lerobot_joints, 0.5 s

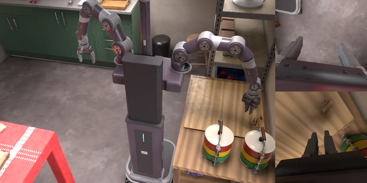R joints 94 53 24 77 -2 21 121, 23 -642 149, -2 -8 -100, -55 -83 7, 20. L joints 72 25 27 104 0 25 -72, 172 527 267, 0 0 -100, 0 100 0, 94. Torso joints 885. Base. Camera -1279 -342 1396, 71 24 -67, 27 -96 -5
{"right_j1.pos": 94.3, "right_j2.pos": 53.4, "right_j3.pos": 24.4, "right_j4.pos": 76.9, "right_j5.pos": -2.2, "right_j6.pos": 20.8, "right_j7.pos": 120.9, "right_grip.pos": 21, "left_j1.pos": 71.6, "left_j2.pos": 25.4, "left_j3.pos": 26.6, "left_j4.pos": 103.6, "left_j5.pos": 0.0, "left_j6.pos": 24.6, "left_j7.pos": -71.6, "left_grip.pos": 100, "t1.pos": 885.0, "forward.pos": 0.0, "left.pos": 0.0, "turn_left.pos": 0.0}

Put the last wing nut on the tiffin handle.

{"right_j1.pos": 86.6, "right_j2.pos": 79.8, "right_j3.pos": 12.8, "right_j4.pos": 48.6, "right_j5.pos": 1.9, "right_j6.pos": 28.9, "right_j7.pos": 87.2, "right_grip.pos": 21, "left_j1.pos": 71.7, "left_j2.pos": 25.4, "left_j3.pos": 26.6, "left_j4.pos": 103.6, "left_j5.pos": 0.0, "left_j6.pos": 24.5, "left_j7.pos": -71.6, "left_grip.pos": 100, "t1.pos": 885.1, "forward.pos": 0.0, "left.pos": 0.0, "turn_left.pos": 0.0}
